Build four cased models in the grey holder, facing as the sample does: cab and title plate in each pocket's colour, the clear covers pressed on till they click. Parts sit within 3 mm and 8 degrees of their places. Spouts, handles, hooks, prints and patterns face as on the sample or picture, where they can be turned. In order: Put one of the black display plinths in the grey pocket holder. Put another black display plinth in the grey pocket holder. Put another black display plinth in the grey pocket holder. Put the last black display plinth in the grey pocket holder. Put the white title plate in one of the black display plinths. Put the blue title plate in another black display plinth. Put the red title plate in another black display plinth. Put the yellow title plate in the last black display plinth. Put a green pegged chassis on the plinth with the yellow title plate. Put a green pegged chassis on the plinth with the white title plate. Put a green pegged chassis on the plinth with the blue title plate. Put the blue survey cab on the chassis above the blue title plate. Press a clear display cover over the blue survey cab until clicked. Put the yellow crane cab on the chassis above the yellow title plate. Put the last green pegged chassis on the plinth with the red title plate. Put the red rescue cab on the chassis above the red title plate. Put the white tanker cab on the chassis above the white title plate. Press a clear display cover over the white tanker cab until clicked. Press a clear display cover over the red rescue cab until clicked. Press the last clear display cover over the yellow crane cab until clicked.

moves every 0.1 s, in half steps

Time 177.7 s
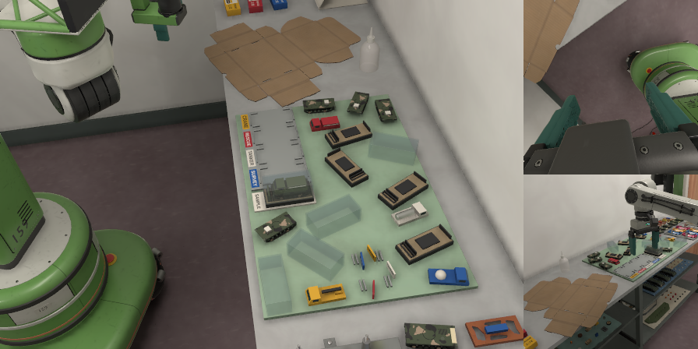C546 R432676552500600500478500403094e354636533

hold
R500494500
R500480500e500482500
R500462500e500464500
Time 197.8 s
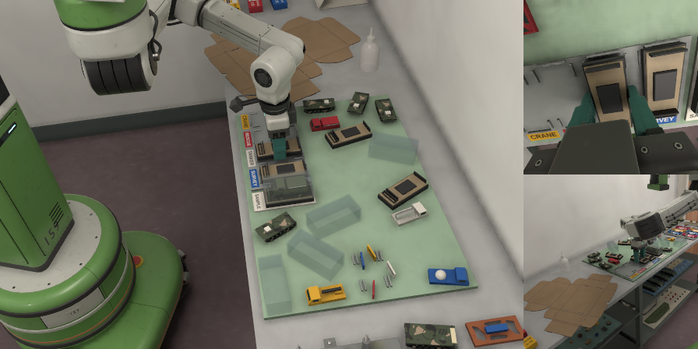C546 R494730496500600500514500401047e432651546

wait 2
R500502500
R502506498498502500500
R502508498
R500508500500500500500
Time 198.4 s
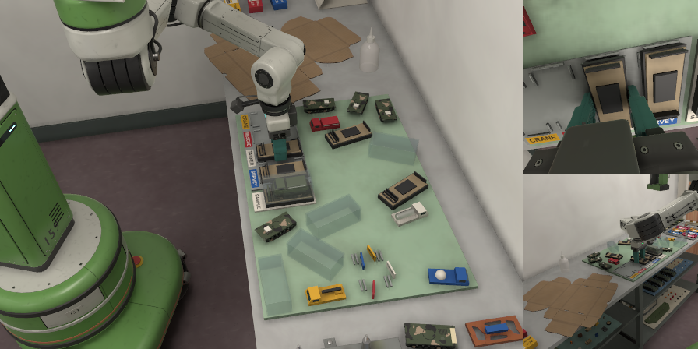C546 R495731496500600499513499401047e432652546

R500508500
R500506500
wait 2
R500502500500500500510
R500502500500500500509
hold
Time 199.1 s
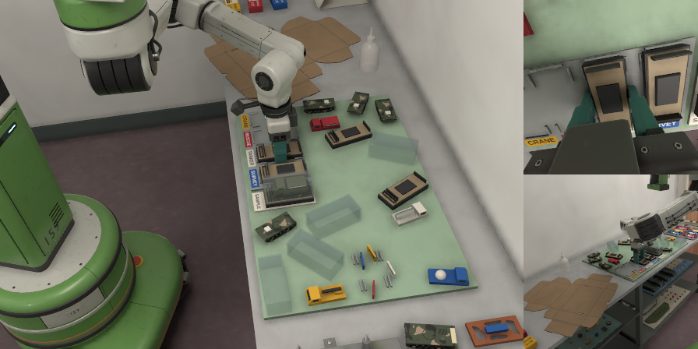C546 R495732496500600500513500401047e432652546

hold
hold
hold
R500488500
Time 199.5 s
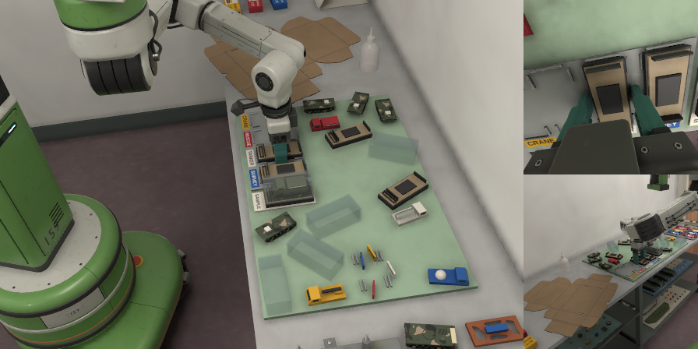C546 R495732496500600500513500401056e432653546

R500470500
R500450498
R505434497
R518440491500496500500e524466504
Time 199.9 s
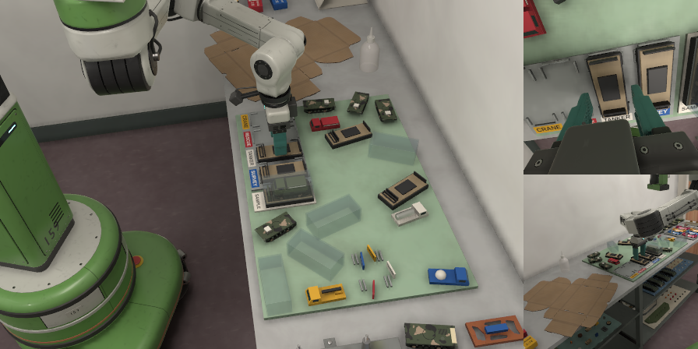C546 R495723495500600500513500401056e432647547

R538464480500492500500e551486499
R565486466500488500506e583504492
R591498455500482500500e611518481
R606500447500478500500e625520469
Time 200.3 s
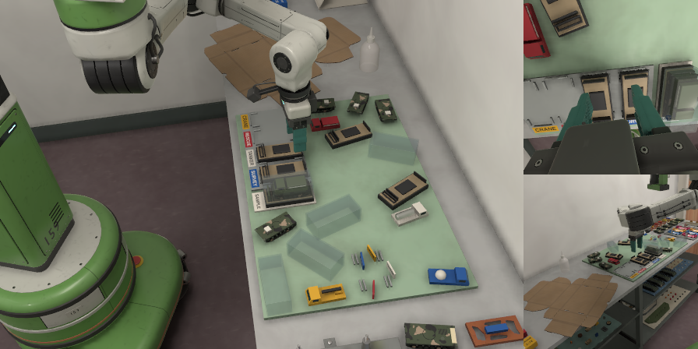C546 R508718489500600500523500403056e449647545

R611500442500478500500e624518461
R613498442500478500500e620514452
R613500442500476500500e613512444
R614500440500476498500e606510437
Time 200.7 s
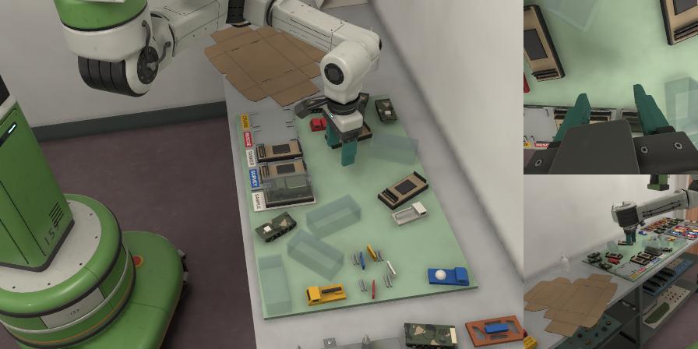C546 R533718476499600500539500408062e475650534

R615500443500478498500e599506432
R609504446500480498500e589504430
R598516452500480498500e577508430
R578526461500484498500
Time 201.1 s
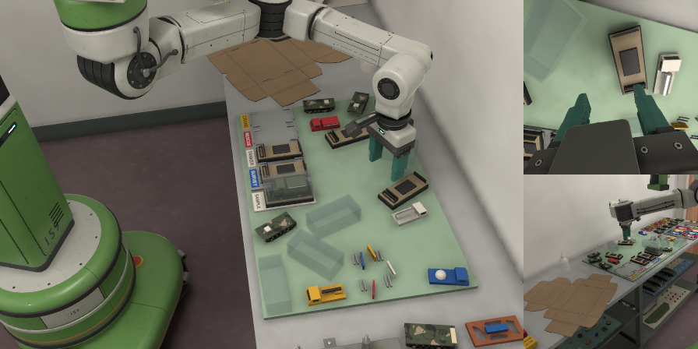C546 R556719464499600500553501415062e495652519

R553536477500490498500
R528532489500494498500
R511516498
hold
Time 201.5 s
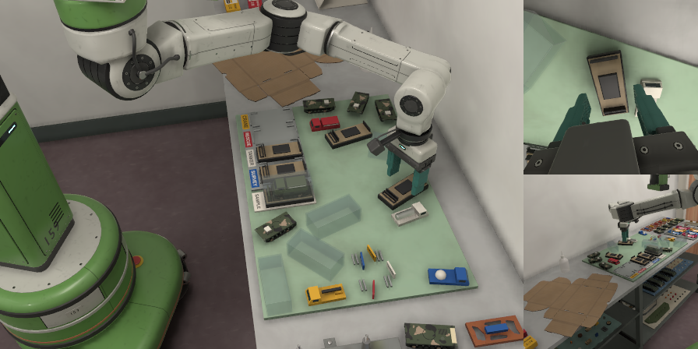C546 R563725460499600500558500418062e500655512

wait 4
R500498500
hold
R500498500
hold
hold
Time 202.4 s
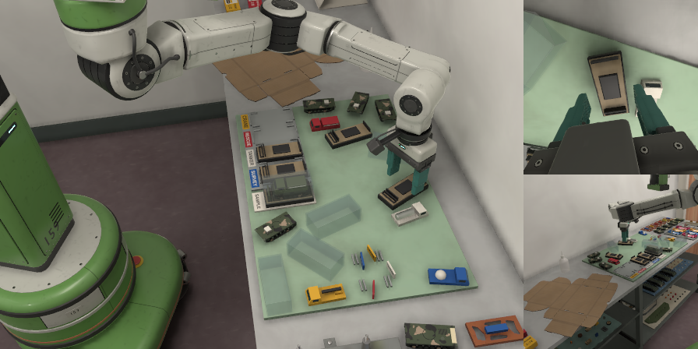C546 R563725461500600500558500418062e500655512

R500514500
R500530500
R498538500
R498534500498500498476
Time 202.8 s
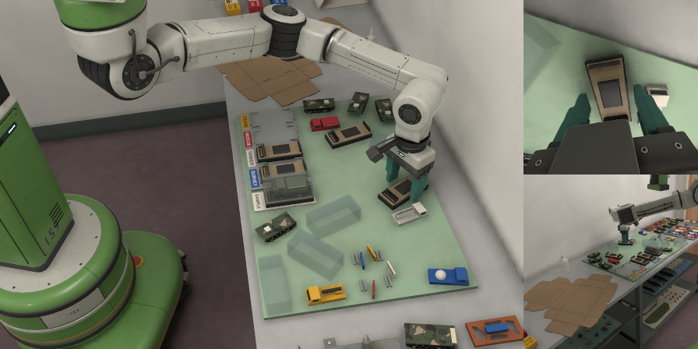C546 R563731461500600500558500418062e500658511

R500520500
R502508500500500500500
R500502500
hold
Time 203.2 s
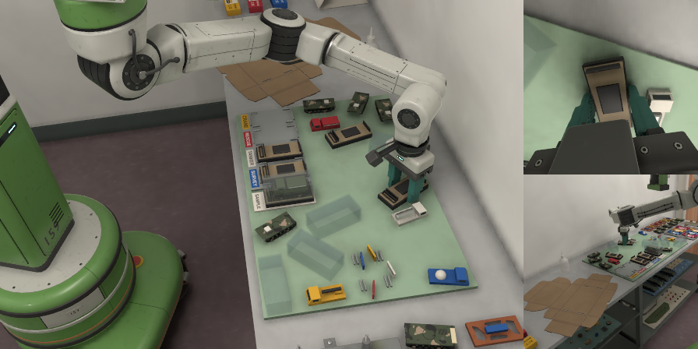C546 R563733461500600500558500418047e499660511

hold
hold
R488480508500502500500e493482515
R472458522500506500500
R446434541500510500500
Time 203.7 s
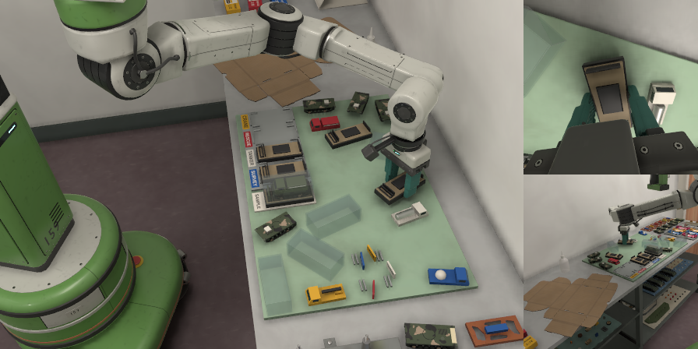C546 R561729463501600500556500417047e497657515

R423426556500514500500
R407442569500518500500e417462581
R396470575500520502500
R391490577500522502500
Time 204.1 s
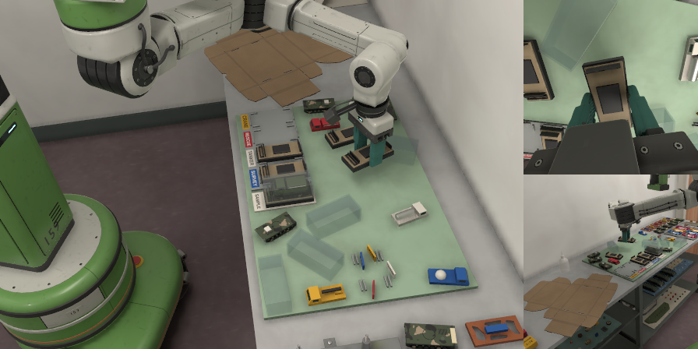C546 R542718477501600500545499411047e480650532

R391498579502522502500e386488562
R393500579502520502500e379484554
R391500579500520502500e371486545
R391500579500520502500e366480536
